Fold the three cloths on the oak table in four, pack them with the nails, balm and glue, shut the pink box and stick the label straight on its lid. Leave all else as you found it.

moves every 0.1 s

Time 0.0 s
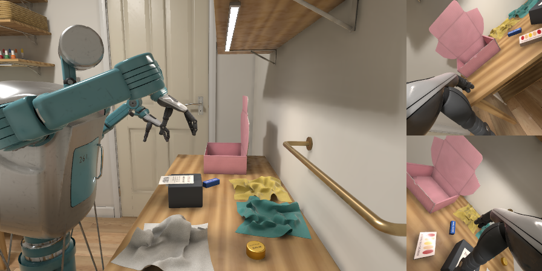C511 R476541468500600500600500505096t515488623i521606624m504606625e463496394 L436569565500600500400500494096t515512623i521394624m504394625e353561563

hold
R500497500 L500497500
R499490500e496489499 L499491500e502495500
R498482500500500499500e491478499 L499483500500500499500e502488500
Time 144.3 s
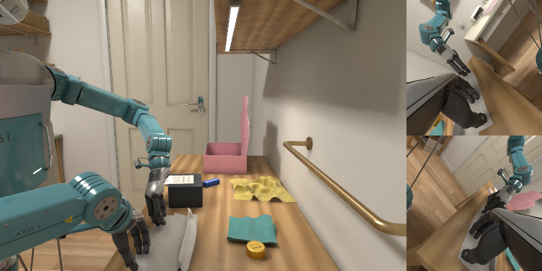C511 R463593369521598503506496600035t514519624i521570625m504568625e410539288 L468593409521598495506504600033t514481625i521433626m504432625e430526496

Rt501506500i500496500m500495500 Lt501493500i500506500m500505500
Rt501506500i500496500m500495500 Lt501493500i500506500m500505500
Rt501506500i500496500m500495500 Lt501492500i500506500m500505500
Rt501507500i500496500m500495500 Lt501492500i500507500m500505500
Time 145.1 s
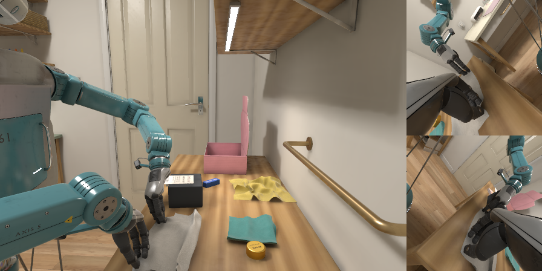C511 R463593369521598503506496600013t514530624i521559625m504555625e410539288 L468593409521598494506505600003t515466624i521448626m504446625e430526496

Rt501505500i500496500m500495500 Lt500495500m500505500
Rt501505500i500495500m500495500 Lt500495500m500505500
Rt501506500i500495500m500495500 Lt500499500m500506500
Rt501506500i500494500 Lt501494498i499505498m500502498
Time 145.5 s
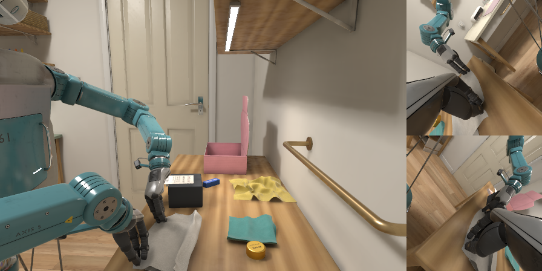C511 R463593369521598503506495600003t515535625i521555626m504549626e410539288 L468593409521598494506505600000t515464625i521450626m504449626e430526496

Rt500506500i500494500 Lt501489497i499509497m500504497
Rt500506500i500493498 Lt501487496i499510496
Rt500506499
Rt500507499
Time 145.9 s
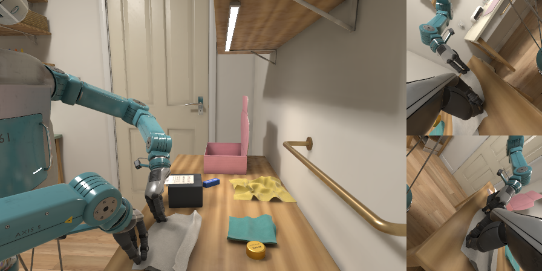C511 R463593369521598503506495600000t515540625i522549625m504547626e410539288 L469593409521598494506505600000t515463625i522451625m503449626e430526496

Rt501505499i499497499
Rt501508497i499495498m500497498
Rt502512496i499492497m501496498
Rm501496498
Rt502512496
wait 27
R500500500 L500500500
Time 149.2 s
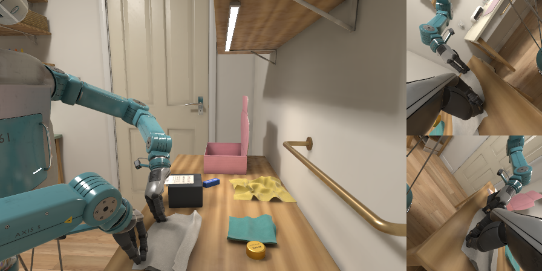C511 R463593369521598503506496600000t514541625i522548625m505547626e410539288 L469593409521598494506505600000t515463625i522451625m503449626e430526496

R500497500 L500497500e502495500
R501493500 L501493500
R501489500 L501490501t501489497i499508497
R502489500 L502489500t501492498i499506498m501503498
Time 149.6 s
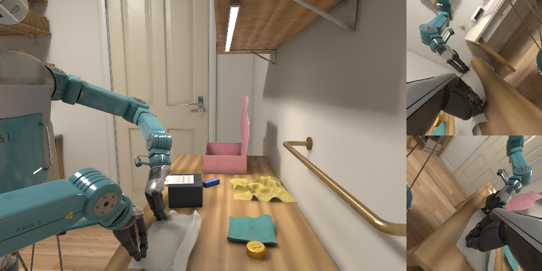C511 R463591369521598503506496600000t514541625i522548625m505547626e410538288 L469591409521598494506504600000t515463625i522451625m503449626e431524496

R503490500 L503489500t500493498i499505498
R504491500t501502499i499502500m500504499 L504490499m501503499
R506491500t500501500i499503501m499504500 L506491500
R507491499t500501499 L507492499
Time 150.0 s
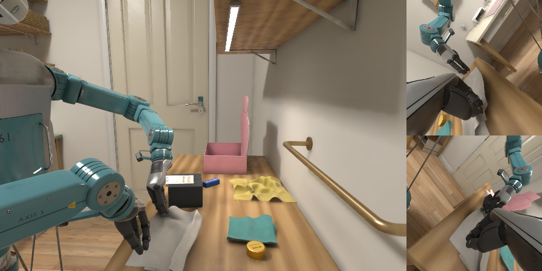C511 R465587369521598503506496600000t514540625i521549625m504550625e412536288 L470587409521598494506504600000t514464625i522453625m504451625e431522497

R507492499t501504499i500501500m499500500 L507492499
R507493500i500499499m500499499 L507493500
R507494500t501504499i500498499 L507494500
R505496500t501504499i500497499 L506496500
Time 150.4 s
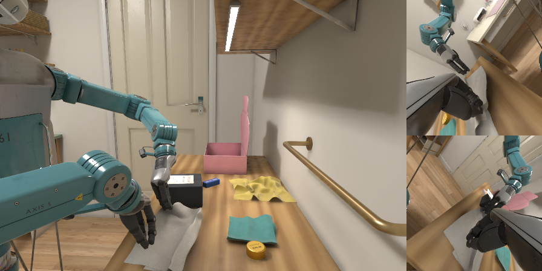C511 R468584369521598503506496600000t514542625i521551626m504550625e414535288 L473584409520598494506505600000t513464625i522453624m504451625e432521496

R503498499t501505499i499496499 L504498500
L502499500
R501500500t501504499i499497499
Rt501503499i500498499
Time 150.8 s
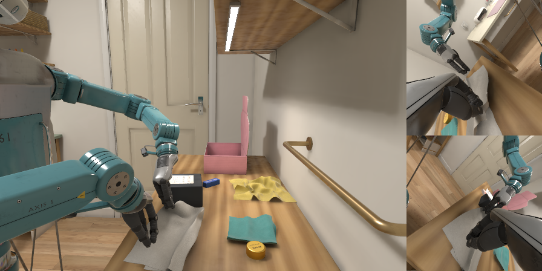C511 R469583368521598503506496600000t514542625i521551626m504550625e414534289 L474583409520598494506505600000t513464625i522453624m504451625e433521495

hold
hold
Ri500497499
hold
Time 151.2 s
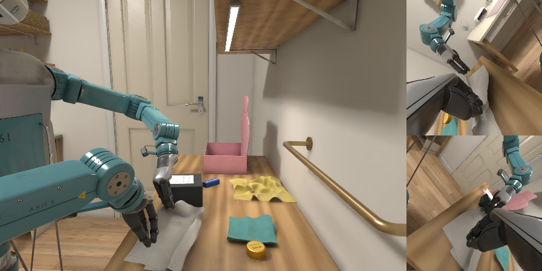C511 R469583369521598503506496600000t514542625i521552626m504550625e414534289 L474583409521598494506505600000t513464625i522454624m504451625e433521495

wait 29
Rt501504499
hold
hold
hold
hold
hold
Rt501503499
hold
hold
hold
hold
hold
hold
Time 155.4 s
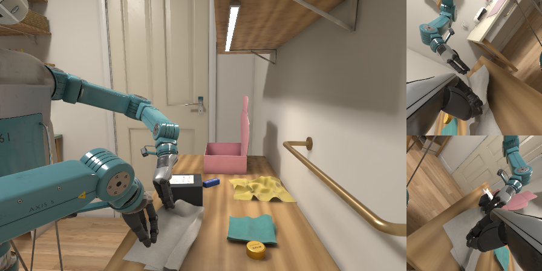C511 R469583369521598503506496600000t514542625i522551626m504550625e414534289 L474583409520598494506505600000t512464625i521454624m504450626e433521495

R499500501500502500500i500498499 Lt504491498i499503499m500502499
R497500502500504501500t501495500i500506501m500507501 Lt504485495i499506497m500504497
R496501504500506502500t500481500i502519501m499520501 L499501500500499500500t505478492i498510495m500506496
R495501505500508502500t501476500i500525500m500524500 L499502500t505478492i498512494
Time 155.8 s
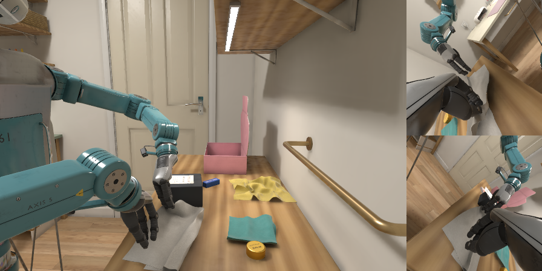C511 R468583370520598502513496599017t515531625i523563627m503563626e414535289 L474583409521598495505504600000t512462624i522454624m504450625e433521495

R494501506500509501500t500479500i499520499m501516500 L499502501499499500500i497511495
R495501506500509501500m501511500 L499502501499499500500m501507497
R495502505501509502500 L499502501499499500500
R495502505501509502500 L498502500i495509496
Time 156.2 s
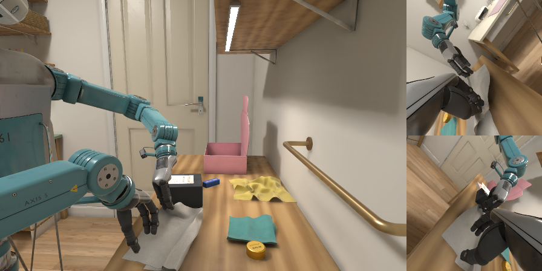C511 R465584372517599500526496596048t515516625i521578626m504578626e413537289 L474584409521598494504506600000t513461624i525456624m504450626e432521496

R496503505500508502500 L498502500500499500500
R496503506500508502500 L498503501500498500500
R496503506501509502500 L498503501499498500500
R496503505501509501500 L497503501
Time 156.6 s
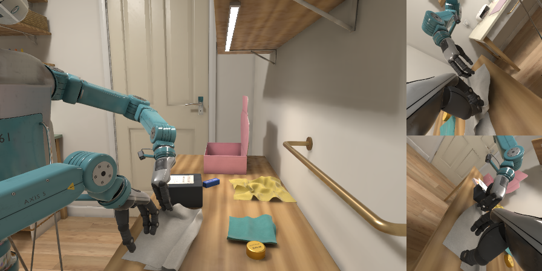C511 R463585374514599498538496592048t515515625i521578626m504579626e412540291 L473585410521598493502506600000t513461624i524456624m504450626e431522497

R496503505500509501500 L497502501499499500500
R496504505500509502500 L497503501
R497505505501509502500 L497503501499498500500
R498506505501508502500 L497503502498498500500
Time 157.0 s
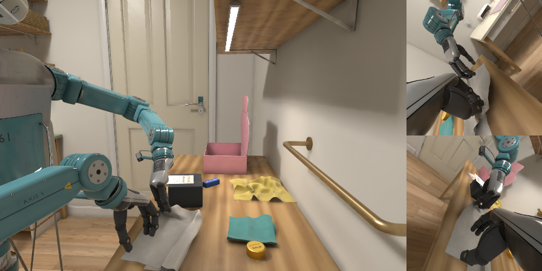C511 R462587376512599497549496587048t515515625i521578626m504579626e410543293 L472586410521598493500507600000t513461624i524456624m504450626e430523498

R498506504500507502500 L497503502498498500500
R498506503500507501500 L496503501498498500500
R498505503500505501500 L497503500
R499504502500503501500 L498502501499499500500
